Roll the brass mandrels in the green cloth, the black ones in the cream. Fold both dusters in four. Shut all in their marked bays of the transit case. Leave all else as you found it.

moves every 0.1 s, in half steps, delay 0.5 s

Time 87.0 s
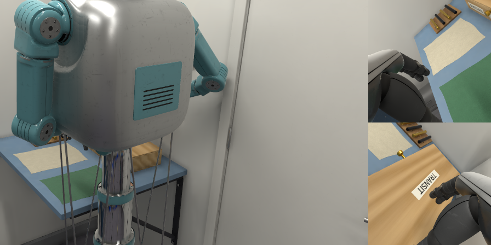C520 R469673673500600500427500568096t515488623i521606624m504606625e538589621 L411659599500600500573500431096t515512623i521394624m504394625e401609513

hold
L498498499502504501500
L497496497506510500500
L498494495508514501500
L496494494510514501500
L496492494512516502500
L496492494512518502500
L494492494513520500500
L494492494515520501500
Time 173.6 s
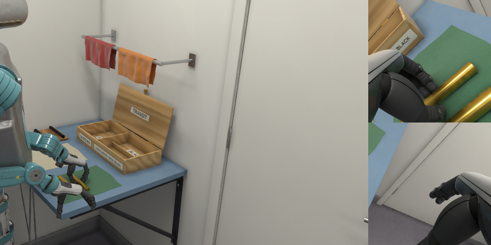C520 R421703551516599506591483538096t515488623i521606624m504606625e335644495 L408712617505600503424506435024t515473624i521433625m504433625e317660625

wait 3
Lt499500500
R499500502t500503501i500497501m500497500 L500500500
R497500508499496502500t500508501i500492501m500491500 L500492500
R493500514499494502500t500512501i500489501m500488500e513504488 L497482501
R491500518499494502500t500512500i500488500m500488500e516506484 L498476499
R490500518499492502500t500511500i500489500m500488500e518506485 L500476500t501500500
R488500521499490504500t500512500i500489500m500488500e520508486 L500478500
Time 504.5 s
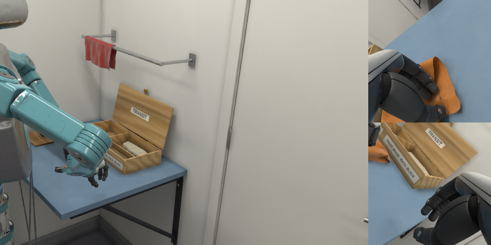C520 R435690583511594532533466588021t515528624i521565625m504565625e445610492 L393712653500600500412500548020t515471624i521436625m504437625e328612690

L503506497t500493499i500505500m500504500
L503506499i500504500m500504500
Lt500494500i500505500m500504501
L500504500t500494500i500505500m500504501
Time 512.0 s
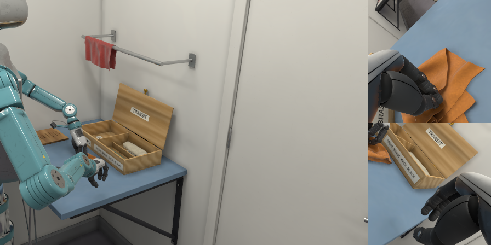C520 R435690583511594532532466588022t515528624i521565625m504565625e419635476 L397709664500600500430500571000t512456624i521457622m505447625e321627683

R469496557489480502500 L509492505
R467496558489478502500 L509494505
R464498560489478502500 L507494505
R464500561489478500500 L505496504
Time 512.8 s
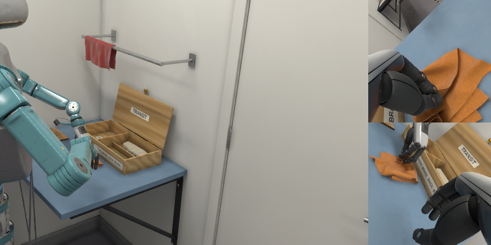C520 R423689603502598520509480598026t515526624i521568625m504567625e431637499 L401707666500600499430500571000t512456624i521457622m505447625e323626683

R452516564494476498500e492486588
R453520560492476497500e486484588
R456522559492476497500
R459524556494476498500
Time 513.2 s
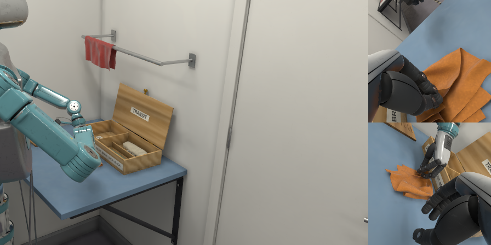C520 R414689616500599512491488599026t515526624i521568625m504567625e434635517 L402706667500600499430500571000t512456624i521457622m505447625e323626683

R463526551494478498500
R467528546494480500500
R470530543496482501500
R474532538498486499500
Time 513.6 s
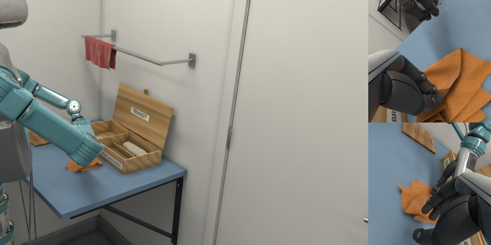C520 R404693630499600506473494596026t515526624i521568625m504567625e432633536 L402706667500600500430500571000t512456624i521457622m505447625e324626683

R481538531501488498500
R486536523501490498500
R493520513
hold
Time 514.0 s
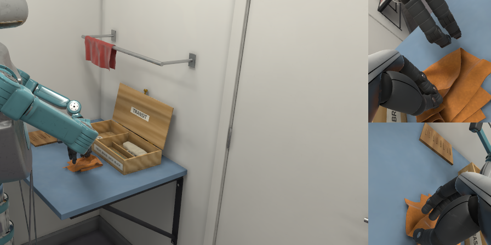C520 R396699641500600501457499590026t515526624i521568625m504567625e424631553 L402706667500600500430500571000t512456624i521457622m505447625e324626683

hold
hold
R500504500
R500508500
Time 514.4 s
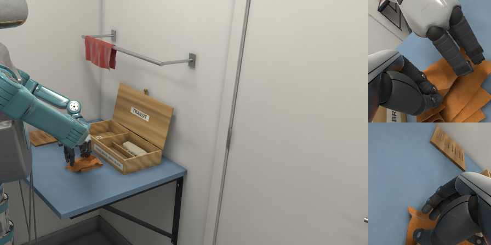C520 R391706648500600500449500586026t515526624i521568625m504567625e412631563 L401706667500600500430500571000t512456624i521457622m505447625e324626683

R500508500501498503500
R502510501
R501510503500498500500
R499510502
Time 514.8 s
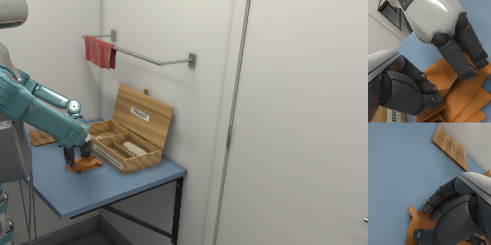C520 R391707648500600500448500586026t515526624i521568625m504567625e411632563 L402706667500600500430500571000t512456624i521457622m505447625e324626683

R500510500
R502508501500498500500
hold
hold
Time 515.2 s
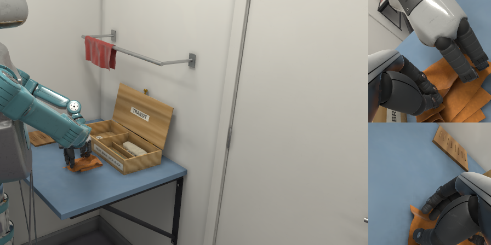C520 R391709648499600500448500585026t515526624i521568625m504567625e409632564 L402706667500600499430500571000t512456624i521457622m505447625e324626683

hold
R500502500
R500504500
R500506500
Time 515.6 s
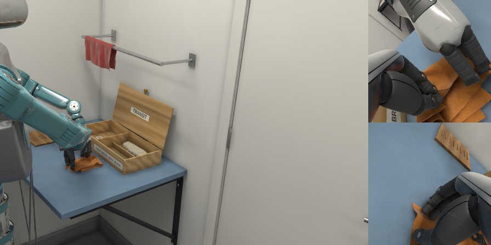C520 R391711648500600500447500584026t515526624i521568625m504567625e407632565 L402706667500600499430500571000t512456624i521457622m505447625e324626683

R500506500
R500506500
R500506500m500501501e503494503
hold
hold
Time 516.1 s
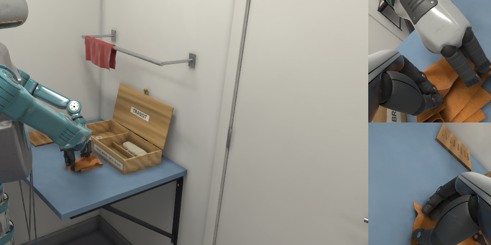C520 R391711649500600500446500584026t515526624i521568625m504567625e406632566 L402706667500600499430500571000t512456624i521457622m505447625e324626683

Rt500500501
Rm500502501
hold
hold
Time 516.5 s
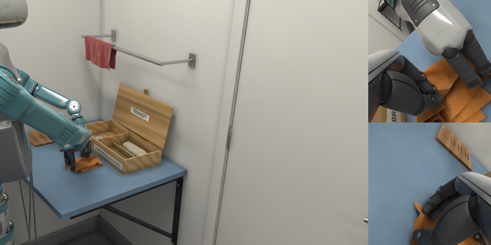C520 R391712649500600500446500584026t515526624i521567625m504566625e406632566 L401706667500600499430500571000t512456624i521457622m505447625e323626683

Rm500503501
Rt500506500i500495500m500496501
hold
R501504498t500506499i500495500m500495500
Rt500506500i500495500m500495500
Rt500505500i500495500m500495500
Rt500504500i500495500m500495500
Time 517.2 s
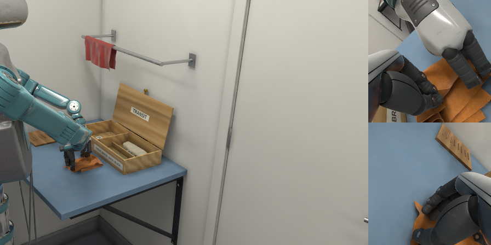C520 R391712649500600500446500584025t515526625i521567625m504567625e406631567 L401706667500600500430500571000t512456624i521457622m505447625e323626683

Rt500506500i500495500m500495500
Rt500506500i500495500m500495500
R501506496i500494500m500495500
Rt500507499i500494499m500495500
